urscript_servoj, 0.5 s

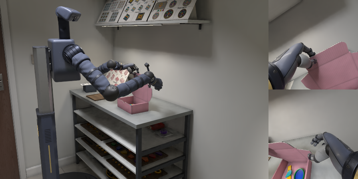R joints 32 44 -29 92 77 -45 38, 622 -193 1061, 7 80 -60, 100 -9 0, 37, tips 15 21 124, 24 72 125, 6 73 125, -10 40 66, -21 39 59. L joints 45 22 -61 115 -16 -81 72, 593 29 1114, 61 -10 -78, -79 -10 -60, 0, tips 15 -41 124, 23 -55 125, 8 -54 125, -10 -40 61, -21 -40 55. Torso joints 809. Base. Camera -213 -1735 1457, 40 89 -23, 91 -41 0
servoj([0.5644, 0.7707, -0.4978, 1.6067, 1.3371, -0.7862, 0.6697]) # right
rq_move(158) # right
set_thumb([0.015, 0.021, 0.124]) # right
set_index([0.024, 0.072, 0.125]) # right
set_middle([0.006, 0.073, 0.125]) # right
set_ring([-0.010, 0.040, 0.066]) # right
set_little([-0.021, 0.039, 0.059]) # right
servoj([0.7888, 0.3776, -1.0671, 1.9994, -0.2751, -1.4169, 1.2648]) # left
rq_move(255) # left
set_thumb([0.015, -0.041, 0.124]) # left
set_index([0.023, -0.055, 0.125]) # left
set_middle([0.008, -0.054, 0.125]) # left
set_ring([-0.010, -0.040, 0.061]) # left
set_little([-0.021, -0.040, 0.055]) # left
set_torso([0.809])
set_base([0.000, 0.000, 0.0000])

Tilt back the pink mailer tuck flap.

servoj([0.5652, 0.7691, -0.4989, 1.6058, 1.3350, -0.7859, 0.6708]) # right
set_index([0.024, 0.072, 0.126]) # right
set_middle([0.006, 0.072, 0.125]) # right
servoj([0.6621, 0.4143, -1.2169, 1.9596, -0.8414, -1.2867, 1.4861]) # left
set_thumb([0.018, -0.067, 0.111]) # left
set_index([0.020, -0.040, 0.119]) # left
set_middle([0.005, -0.041, 0.118]) # left
set_ring([-0.010, -0.041, 0.057]) # left
set_little([-0.021, -0.040, 0.052]) # left
set_base([0.000, 0.000, -0.0002])
